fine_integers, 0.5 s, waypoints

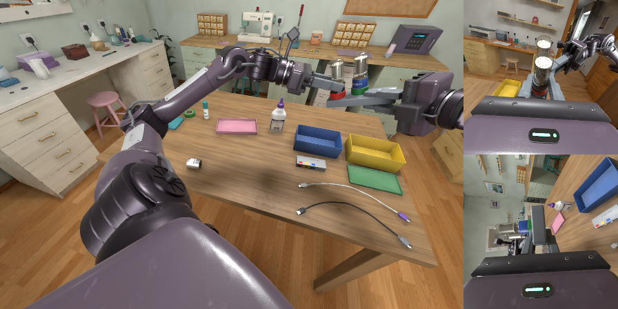R 609 195 332, 20 92 -33, 13 -35 -93, 20. L 588 277 345, 57 -81 -10, -81 -58 11, 31. Camera 104 69 544, 41 57 -71, 81 -59 0
60863,19455,33248,-19127,131,-2826,1973,58789,27693,34465,17619,-7920,14956,3054

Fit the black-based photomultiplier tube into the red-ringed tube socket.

60798,19497,33317,-19084,92,-2839,0,58818,27817,34232,17829,-8301,14734,7754
